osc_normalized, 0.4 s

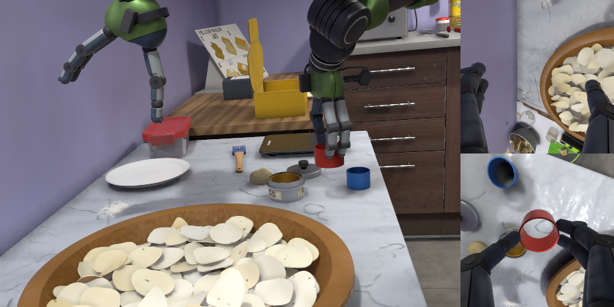R 410 41 114, 0 0 -100, -36 93 0, 46, tips 0 -30 145, 12 32 147, -12 32 147. L 726 221 263, 48 0 -88, -88 0 -48, 126, tips 0 75 145, 12 -74 147, -12 -74 147. Base. Camera 407 924 364, 20 -94 -28, -98 -18 -10

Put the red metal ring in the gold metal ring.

[0.366, -0.147, -0.089, 0.000, 0.000, 0.000, 0.52, 0.000, 0.000, 0.000, 0.000, 0.000, 0.000, 0.000, 0.000, 0.000, 0.004, 0.000, -0.003, 0.000, 0.000, 0.000, -1.00, 0.000, 0.000, 0.000, 0.000, 0.000, 0.000, 0.000, 0.000, 0.000, 0.000, 0.000, 0.000]
